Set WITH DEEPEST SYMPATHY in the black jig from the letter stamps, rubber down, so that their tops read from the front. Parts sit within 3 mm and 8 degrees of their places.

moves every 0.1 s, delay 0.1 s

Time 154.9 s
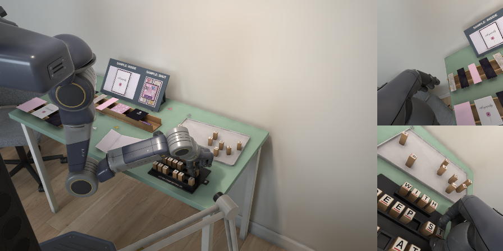C535 R507692458500600500555500584006t515531624i516559626m507545563r490542557l478541551e425667424 L330620553500600500471500404096t515512623i521394624m504394625r487393622l472396602e273618494

Rt500498500i499503500
hold
Ri499503500m500500502r500499502l500499502
Ri500503500m500499507r500499504l500499503
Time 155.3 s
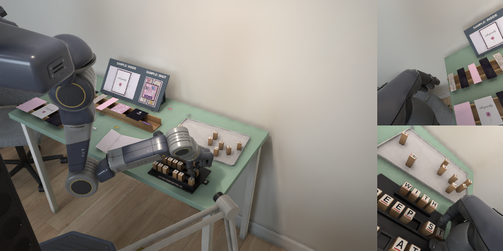C535 R507692458500600500555500584010t515529624i515562625m507545563r490542557l478541552e425667424 L330620553500600500471500404096t515512623i521394624m504394625r487393622l472396602e273618494

Rm499499505
Rm500497505r500499506l501499505
R500496499m500499504
R500490499m500500505r500499505l501500504
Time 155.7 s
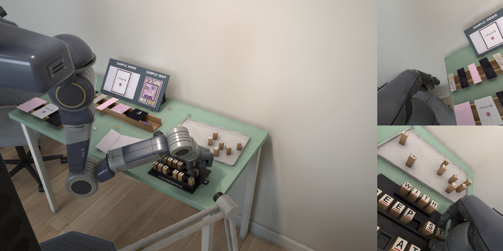C535 R507692458500600500555500584010t515529624i516565625m507543570r490541562l478539556e425667424 L330620553500600500471500404096t515512623i521394624m504394625r487393622l472396602e273618494

R501482500r500500502l500500502
R503476502500499500500
R510477508500497500500r500500501
R521485517500495500500
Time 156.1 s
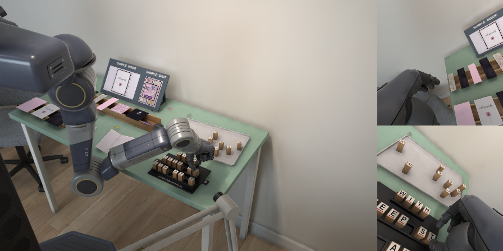C535 R508683459501600500554500584010t515529624i516565626m507543574r490540566l478539559e429667424 L330620553500600500471500404096t515512623i521394624m504394625r487393622l472396602e273618494

R530492526500493500500
R536497533500492500500
R540499535501491500500e548490509
R541500535501491500500
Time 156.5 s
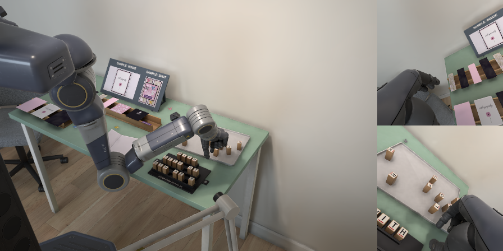C535 R522680472500600500544500590010t515529624i515565626m506543574r490540566l478539559e446666428 L330620553500600500471500404096t515512623i521394624m504394625r487393622l472396602e273618494

R540500535500491500500
R539501536500491499500
R539502534501491499500
R537504532501492499500
